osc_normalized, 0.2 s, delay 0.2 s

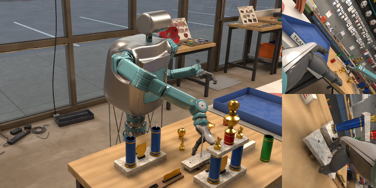R 651 -349 29, -12 -44 -89, 97 -24 -1, 71, tips 15 4 124, 21 90 126, 4 90 125. L 323 328 150, 25 -97 3, -96 -24 14, 96, tips 15 12 123, 21 -106 124, 4 -106 125. Base. Camera 1145 -1441 781, -57 74 -36, 79 61 1

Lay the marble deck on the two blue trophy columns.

[0.000, 0.000, 0.000, 0.000, 0.000, 0.000, -0.27, 0.000, 0.009, 0.000, 0.000, -0.007, 0.000, 0.000, -0.014, 0.000, 0.000, 0.000, 0.000, 0.000, 0.000, 0.000, -1.00, 0.000, 0.000, 0.000, 0.000, 0.000, 0.000, 0.000, 0.000, 0.000, 0.000, 0.000, 0.000]
